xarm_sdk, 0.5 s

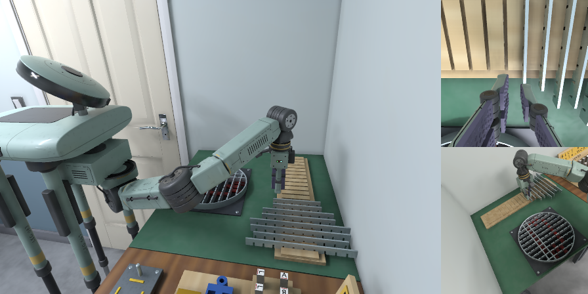R 777 91 956, -2 0 -100, 1 -100 0, 15. Base. Camera 786 -651 1444, -24 88 -41, 97 23 -7
arm.set_servo_cartesian([777.3, 90.5, 955.8, -179.8, 0.9, 0.3])
arm.set_gripper_position(106)
base.move(0.0, 0.0, 0.0)

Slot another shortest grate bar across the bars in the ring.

arm.set_servo_cartesian([805.3, 76.8, 951.1, -180.0, 0.3, 0.4])
